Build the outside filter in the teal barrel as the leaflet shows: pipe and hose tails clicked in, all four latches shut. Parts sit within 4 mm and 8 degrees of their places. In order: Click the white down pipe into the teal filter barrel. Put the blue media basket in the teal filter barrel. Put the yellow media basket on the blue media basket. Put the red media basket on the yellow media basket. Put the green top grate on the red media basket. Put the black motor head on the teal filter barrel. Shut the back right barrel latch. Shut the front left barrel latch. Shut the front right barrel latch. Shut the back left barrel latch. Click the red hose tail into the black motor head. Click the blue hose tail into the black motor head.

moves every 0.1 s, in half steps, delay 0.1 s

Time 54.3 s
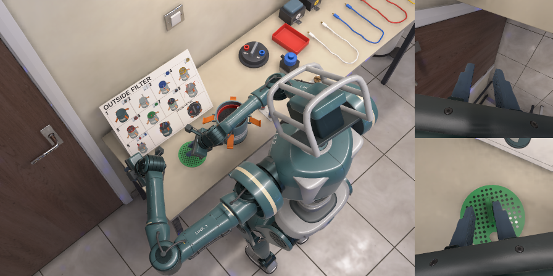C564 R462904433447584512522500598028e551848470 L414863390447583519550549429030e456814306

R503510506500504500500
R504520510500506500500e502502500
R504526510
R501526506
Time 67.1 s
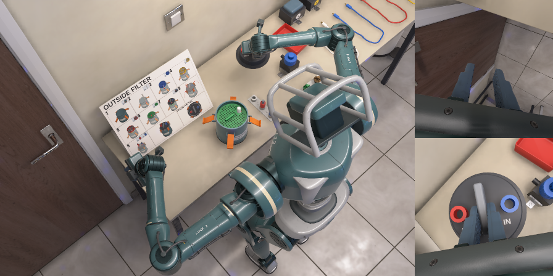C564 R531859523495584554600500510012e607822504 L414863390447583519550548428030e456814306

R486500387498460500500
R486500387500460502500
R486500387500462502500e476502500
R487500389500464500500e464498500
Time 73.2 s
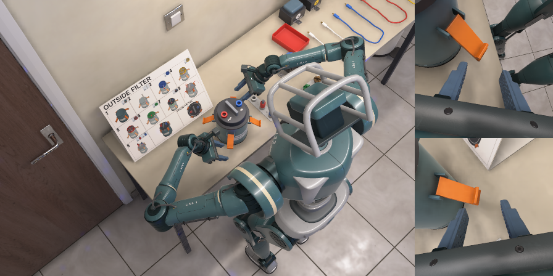C564 R514895492438577486477500597050e621835500 L500896424561578516526500403050e446841344

R483520495 L517520505
R472534492 L531534507
R467540493 L536540511
R469528499 L533530507
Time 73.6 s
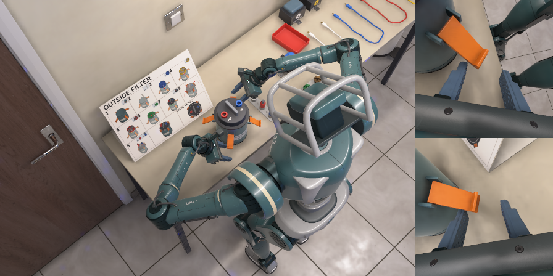C564 R510900491439578486477500597050e617837500 L504901425561578516526500403050e447843346

R482490513e481492505 L523494490
R494452523 L509456478e489474481
R499432520 L501436480e487464480
R501432508 L501432492
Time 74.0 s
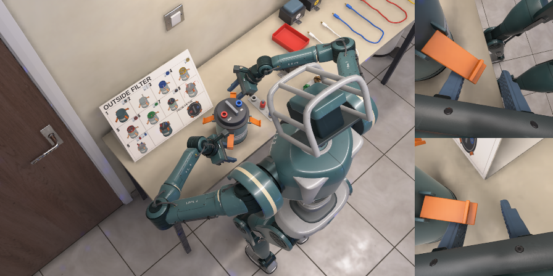C564 R507896494438577486477500597050e613837500 L508898423560578516526500404050e447844347

R498438490 L502438510
R496450476 L504448524
R498462474 L505458530
R498472476 L502470528
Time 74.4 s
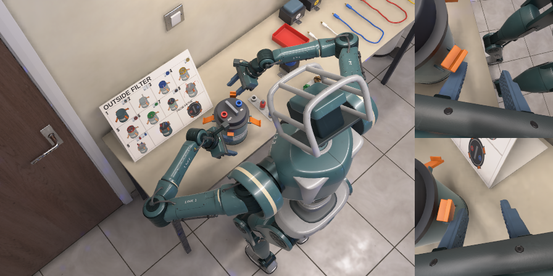C564 R507884491438577486477500597050e614832502 L509886426561578516526500403050e445839348

R498486476 L502484524
R498494476 L502494524
R495498470 L503496530
R495498466 L503498532504498499500
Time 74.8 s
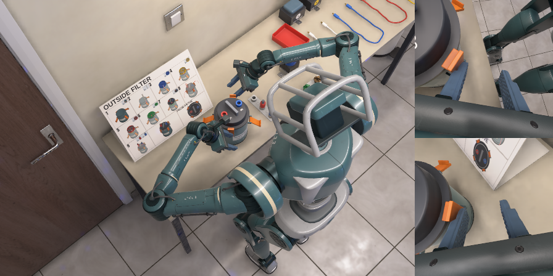C564 R507881489438578488479499598048e614830502 L509883429561578514526498403048e445838352

R494498464 L503498530
hold
hold
R496496490 L498496502
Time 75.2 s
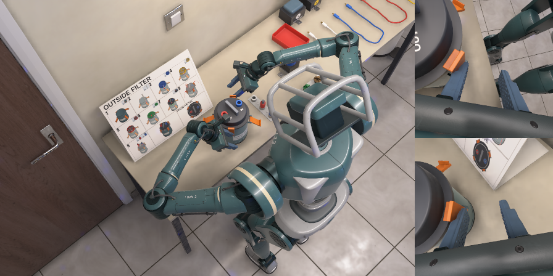C564 R507881488438578489479498598047e614830502 L509883430561578514526497403047e445838354

R502494510496494499500 L493494483506496499500
R519492517503488495500 L472498488503482504500
R538494512511480490500 L448508504499466506500
R557500479515468481500 L429520537497452507500
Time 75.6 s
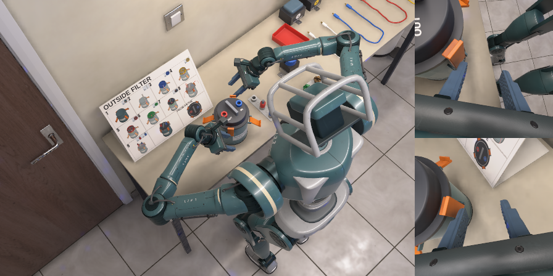C564 R509880490441580486473497596050e615829502 L505883428557579521535500406050e445837348

R572504444520458475500 L415524566497442507500
R580506427520452475500e509474503 L411526579499438504500e498500512
R581508423514448475500 L411524581502438502500
R579516423505446481500 L413526578506440497500
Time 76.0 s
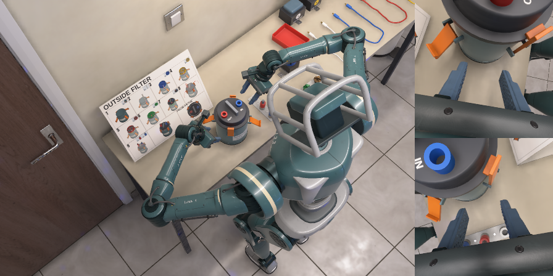C564 R524881478461590482443492582050e618825502 L487888442542581541570500429050e445837347

R573528426492444489500 L422528573509444495500
R557546435476448504500 L455534550508460497500
R536556448462456516500 L488538526504480499500
R519550469463472520500 L504526512
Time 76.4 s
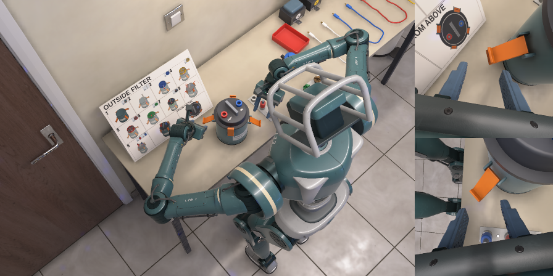C564 R538889463475589461416500554050e623827501 L474894455527578556590499457050e446840351

R504534487472486516500 L503510504
R499518496485494510500
hold
hold
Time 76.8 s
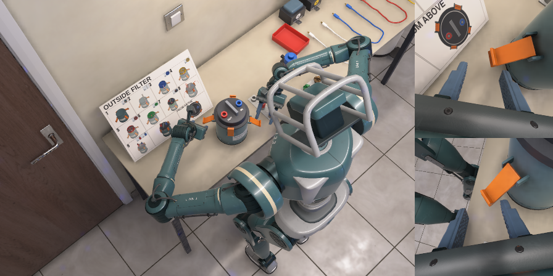C564 R539895460472577444411500545050e627833499 L475896456527578557591500458050e446842352

hold
R494516489 L506516511500498500500
R490534477 L514534524
R491540471 L517542534500500500500
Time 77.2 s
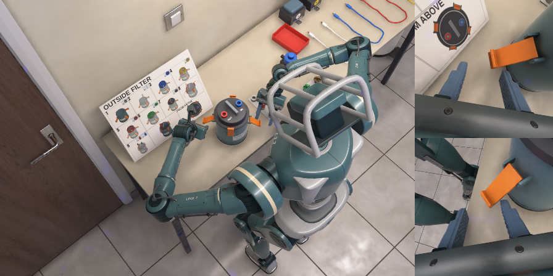C564 R539897459472578444411500545050e626834499 L476899457526578557591500458050e447843353

R495530470 L513534534
R509494480 L497500523
R522456488e525472502 L481462511
R519434495 L479436505
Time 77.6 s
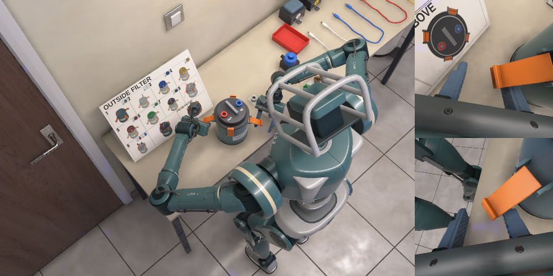C564 R539900454471578444411500545050e624837498 L477902463526578557591500458050e449847359

R510434496 L490428504
R492442501 L506436501
R476450504 L520446501
R472462502 L526458498e493478505
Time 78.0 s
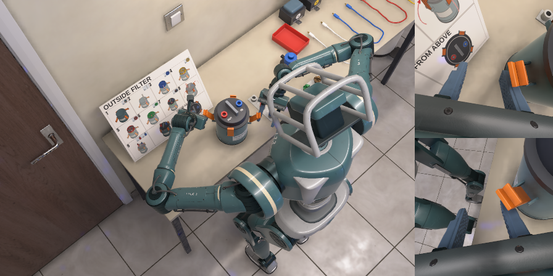C564 R540886454471578444411500545050e628831499 L476888463526578557591500458050e446841359

R474472504 L526468498
R476484504 L524482498
R476496504 L526494498
R474500502 L532494499
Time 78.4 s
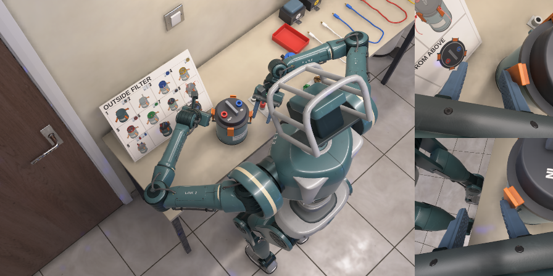C564 R535881454472578444411501545049e623829501 L480883463525578557591501459049e445838360

R472500502 L538496500
R474500502 L536496500
hold
L534496499
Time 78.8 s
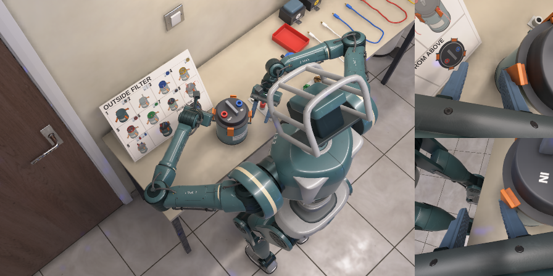C564 R533881455473578443410502544047e620830501 L481883463523579557592502460047e445838360

hold
R482500501 L530496499
R500498500 L512496500
R520494501503506504500 L490492502
R533492517508520497500 L468482503
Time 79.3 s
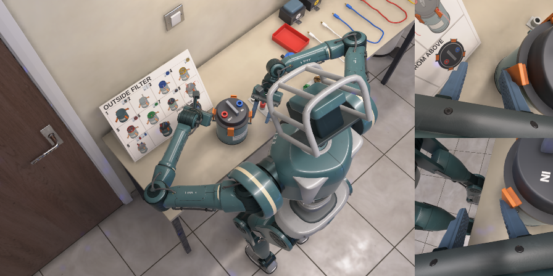C564 R535881454473578443411502545049e621830501 L480883463525578557591501459050e445838360

R535494533510538488486 L456466503
R522500553513556482500 L466444501
R508504567513568482500 L486418500
R501506571512574486500e531478491 L496400499
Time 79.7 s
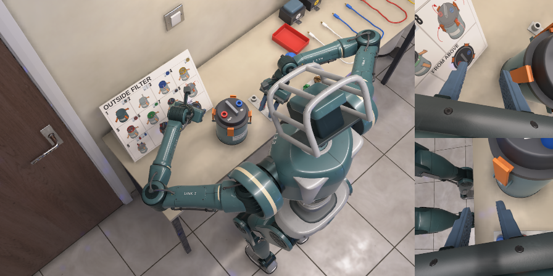C564 R540880463465585460430504571036e632825499 L474873463526578557591500458050e444835359

R501508571511576490500 L495400493498498502500
R499512569508578497500 L483416470496496513500
R498522565504578501500 L467440442492492526480
R499540557503574508500 L455468420487490534500
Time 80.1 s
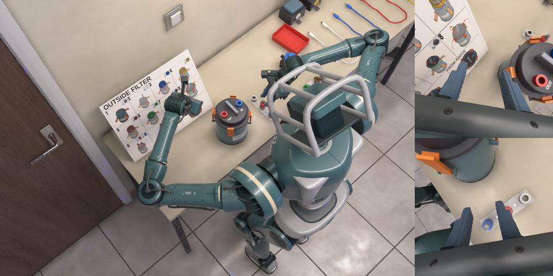C564 R540882478454588490480501598036e638822497 L471854459520581556591505460049e442826358

R499554545502568512500 L449490407484490541500
R500556526500550512500 L446502403484488543500
R500546510499530508500 L444502403486488543500
R499526504501514504500 L447502407486490541500
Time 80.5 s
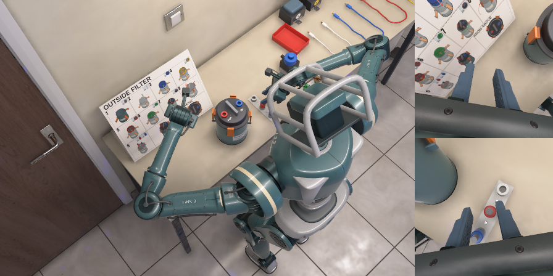C564 R541893487448584512523500597036e640827495 L460851439489587548589529466030e441819345

L452500412486490539500
L463498431489492530500
L475500453493494521500
L486502476
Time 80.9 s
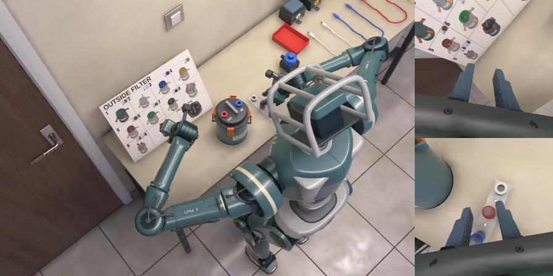C564 R540895487447584514526500596036e640830494 L451851422465585539582548468030e443816333

hold
L500500500
hold
R500502500
R500516502
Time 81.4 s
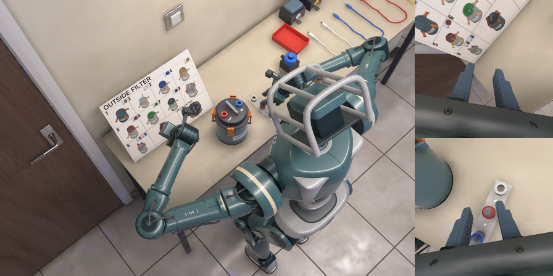C564 R540895487447584514526500597036e640830494 L450852420462584538581550469030e444816330

R499530506e492504503
R499536506
R500534502
R502534498
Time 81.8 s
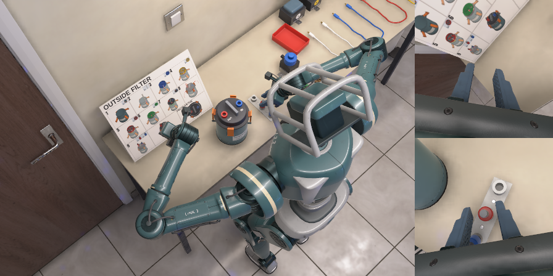C564 R540901488447584514526500597036e639831495 L450852420462584538581550469030e444816330

R500528500
R500516500
R500506500
hold
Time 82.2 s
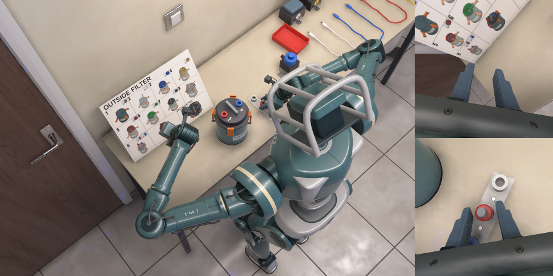C564 R540906488447584514526500597036e638833494 L450851420462584538581550469030e444816330

R500500500500502500464
hold
R500500500500500500500
hold
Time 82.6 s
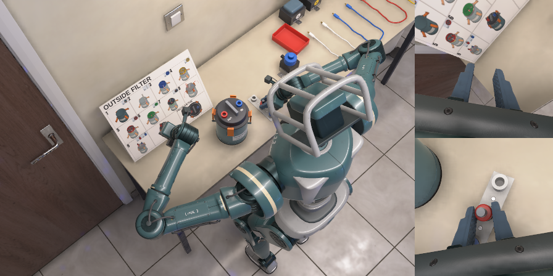C564 R540906488447584515527500596023e638834494 L450851420462584538581550469030e444816330

R500498502
R500492502
R500486500
R500482500
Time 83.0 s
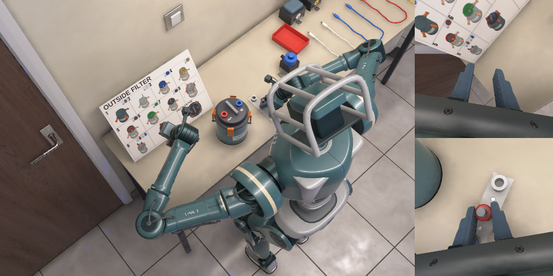C564 R540905488447584515527500596022e638833494 L450852420462584538581550469030e444816330

R500484500
R500490500
hold
hold
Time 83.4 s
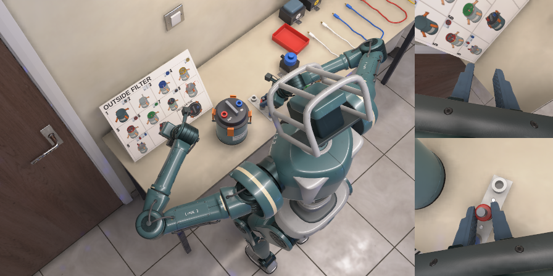C564 R540902488447584515527500596022e638832494 L450852420462584538581550469030e444816330

hold
R500474500500498500500
R500446500
R500418500500494498500
R500400500500490498500
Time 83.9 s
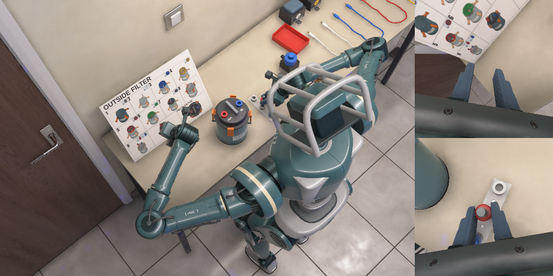C564 R540897488447584514526500597022e640830494 L450851420462584538581550469030e444816330

R500392498502488498500
R495392495502488498500e501458504
R482400487499484496500
R470412474499478496500
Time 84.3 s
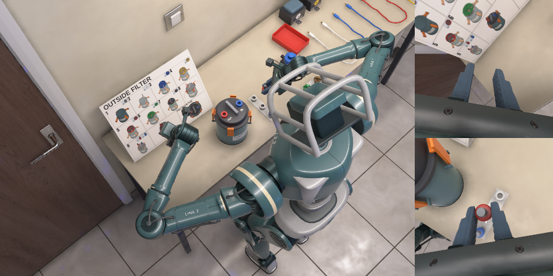C564 R540874487447584510518499598022e642821495 L450851420462584538581550469030e444816330

R458434464500474498500
R451452457500472498500
R444468452500470498500
R441478448498470500500e424494522
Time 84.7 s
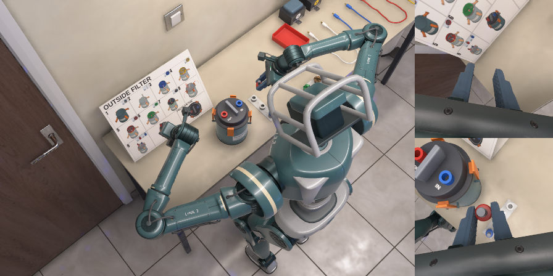C564 R531858480448586500500500600022e632817500 L450851420462584538581550469030e444816330

R439486447498470502500e424492518
R439492445498470502500 Le500494502
R439496445499470504500
R441498448499472504500
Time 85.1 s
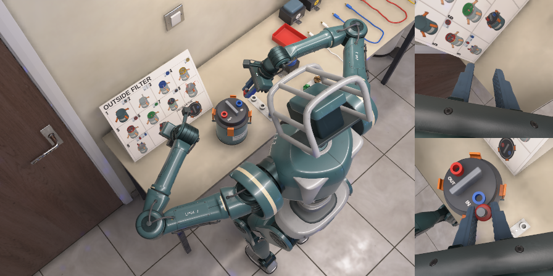C564 R518855468450586488477500597022e614816504 L450852420462584538581550469030e444816330

R450500455499476504500
R460500466499482504500
R479500481
R493500493500498502500
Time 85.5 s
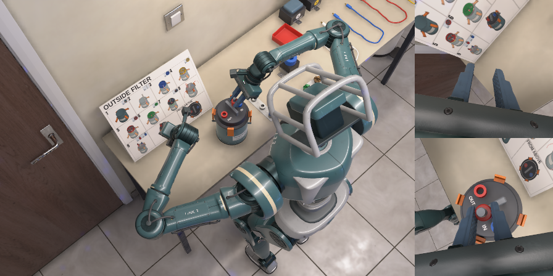C564 R507855459451584478459500591022e600817504 L450852420462584538581550469030e444815330

hold
hold
R485502492
R467504483
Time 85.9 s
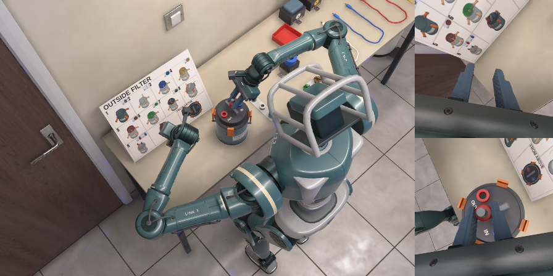C564 R506855458450584478459500591022e599817504 L450852420462584538581550469030e444815330

R462506480
R467510483
R480518491
R493524497
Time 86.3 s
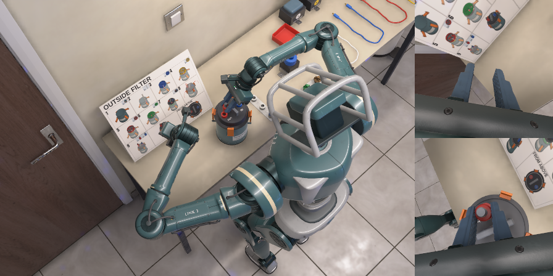C564 R499856454450584478459500591022e591818503 L449852420462584538581550469030e444815330

R500522500
R500520500
R500518500
R500518500
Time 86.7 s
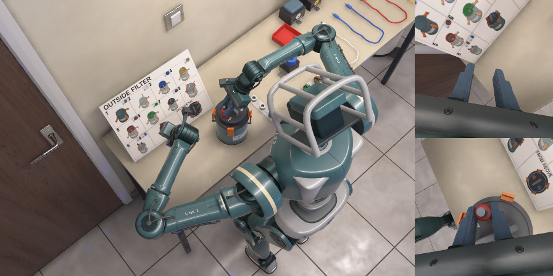C564 R498861454450584478459500591022e590821502 L450851420462584538581550469030e444815330

hold
hold
hold
R500514500
R500518500
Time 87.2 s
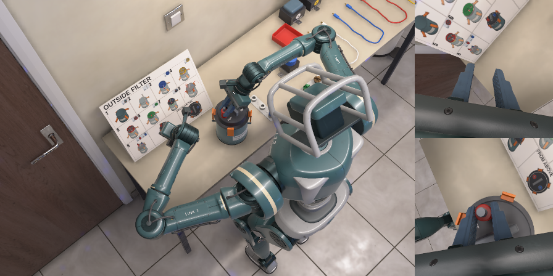C564 R498862454450583478459500591022e590822502 L450851420462584538581550469030e444815330

R500522500
R500526500
R500528500
hold
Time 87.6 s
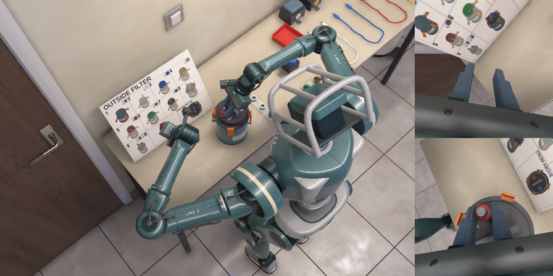C564 R498863454449583478459499591022e591822502 L450851420462584538580550469030e444815330

hold
R500512500
R500500500
R500496500
hold
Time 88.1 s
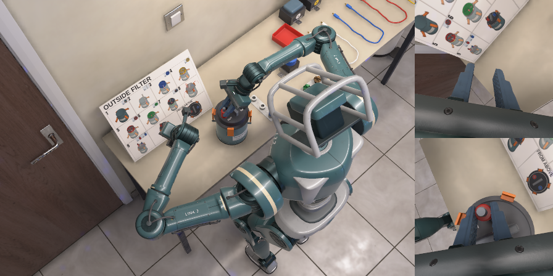C564 R498863454450584478459499591021e590822502 L450852420462584538581550469030e444816330

hold
hold
R500498500500498500514 L500500500
R502498502
